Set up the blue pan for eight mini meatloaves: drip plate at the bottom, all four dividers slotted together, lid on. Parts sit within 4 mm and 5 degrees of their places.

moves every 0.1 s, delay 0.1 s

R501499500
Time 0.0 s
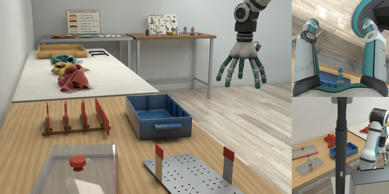C515 R594569575500600500479500402158t500410647i585472647m553573647r447573647l415472647e643438517

Ri502499499l498499499
Ri510497495l490497495
Ri519494490l481494490
Ri518494489l482494489
Ri517495487l483495487
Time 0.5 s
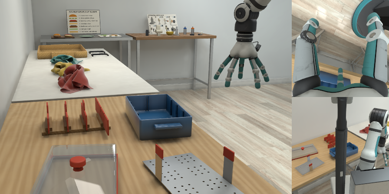C515 R594569575500600500479500402158t500410647i600467640m553573647r447573647l400467640e643438517

hold
Ri509497492l491497492
hold
Ri504499496l496499496
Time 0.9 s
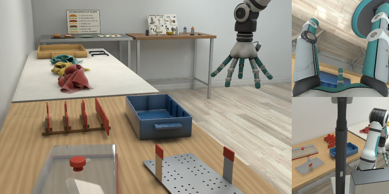C515 R594569575500600500479500402158t500410647i610464632m553573647r447573647l390464632e643438517

R501496499i502499498l498499498
R501491499
R501485500
R501480500
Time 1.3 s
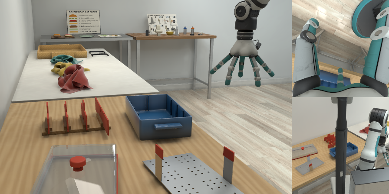C515 R594565574500600500479500402158t500410647i613463629m553573647r447573647l387463629e645437515

R501480500
R500485500
R500491500
R501494500
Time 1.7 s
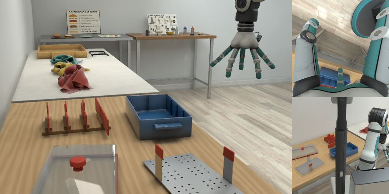C515 R594559574500600500479500402158t500410647i613463629m553573647r447573647l387463629e647436512

hold
hold
R500499500
hold
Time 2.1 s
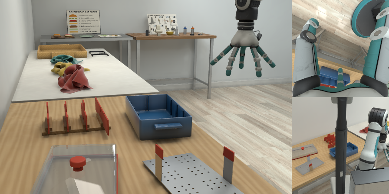C515 R594558575500600500479500402158t500410647i613463629m553573647r447573647l387463629e647436512

hold
R501499499
Re503505497
Re505509495
R501498500e506512494
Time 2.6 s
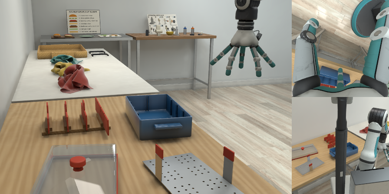C515 R594558574500600500479500402158t500410647i613463629m553573647r447573647l387463629e648436511

Re506513493
R501499500e506515493
Re506517493
Re506517492
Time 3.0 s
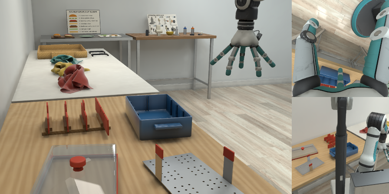C515 R594558574500600500479500402158t500410647i613463629m553573647r447573647l387463629e650442508

Re506517493
Re505516494
R501500500e504515495
Re504513496
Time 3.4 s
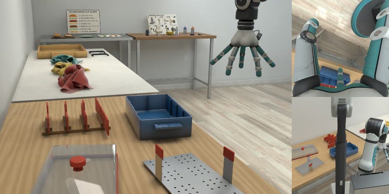C515 R594558574500600500479500402158t500410647i613463629m553573647r447573647l387463629e653449505

R501500500e503510497
Re501506498
hold
hold
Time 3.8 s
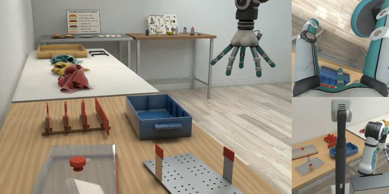C515 R594558574500600500479500402158t500410647i613463629m553573647r447573647l387463629e654454504

hold
B502499500
B508497500
B516493500
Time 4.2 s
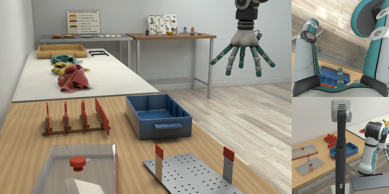C515 R594558575500600500479500402158t500410647i613463629m553573647r447573647l387463629e654454504

B524490500
B532487500
B539484500
B544481500
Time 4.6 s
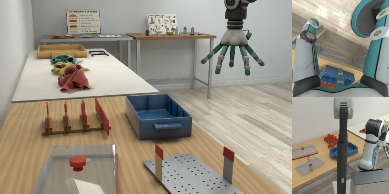C515 R581558583500600500479500402158t500410647i613463629m553573647r447573647l387463629e641454513

B549479500
B552478500
B554478501
R500500500 B555477501
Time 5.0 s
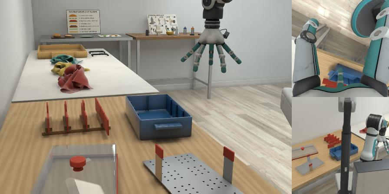C515 R564558595500600500479500402158t500410647i613463629m553573647r447573647l387463629e627454523

B555477500
B553478500
B550479500
B545481500
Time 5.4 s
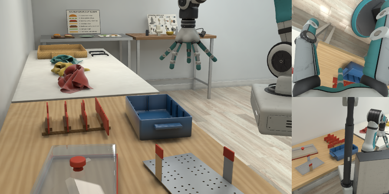C515 R542558610500600500479500402158t500410647i613463629m553573647r447573647l387463629e606454538

B539484500
B533486500
B526489500
B518493500
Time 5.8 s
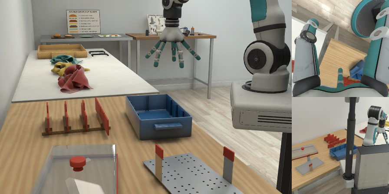C515 R528558620500600500479500402158t500410647i613463629m553573647r447573647l387463629e590454548

B509496500
hold
hold
hold
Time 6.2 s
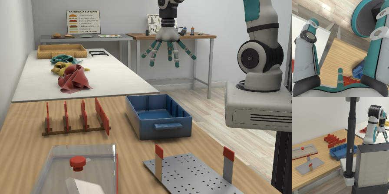C515 R525558622500600500479500402158t500410647i613463629m553573647r447573647l387463629e586454551

hold
hold
hold
hold
R499499492500501500500
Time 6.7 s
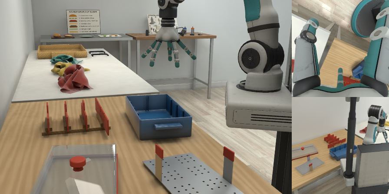C515 R525558622500600500479500402158t500410647i613463629m553573647r447573647l387463629e585454551

R496500482500502500500
R493500468500504500500
R490499457500506500500
R489499450500507500500
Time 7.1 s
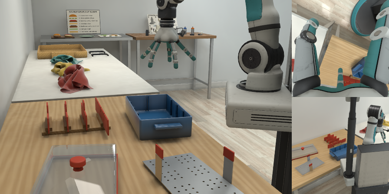C515 R523558615500600500476500403158t500410647i613463629m553573647r447573647l387463629e587453548

R489500447500508500500
R490500445499508501500
R491500445499507501500
R492500445499507500500
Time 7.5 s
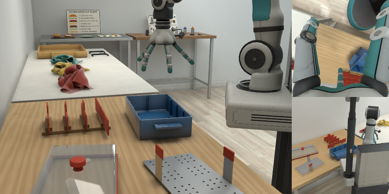C515 R518558592500600501465501406158t500410647i613463629m553573647r447573647l387463629e594452540

R492500445499508500500
R493500445499508500500
R495500445499507500500
R495499445499507500500
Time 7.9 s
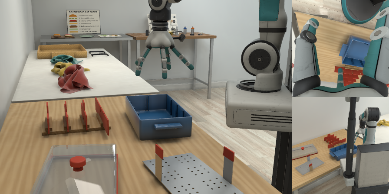C515 R515559567500600501454501411158t500410647i613463629m553573647r447573647l387463629e601452536

R496500445499508500500
R497500445498508500500
R498500445498508501500
R499500445499508501500
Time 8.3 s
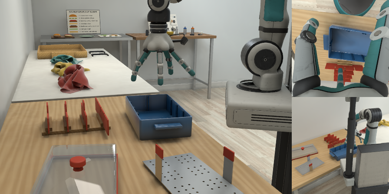C515 R513559543500600501444501417158t500410647i613463629m553573647r447573647l387463629e604452536

R499500445499507500500
R500500445499507500500
R501500445498508500500
R502499445498508500500
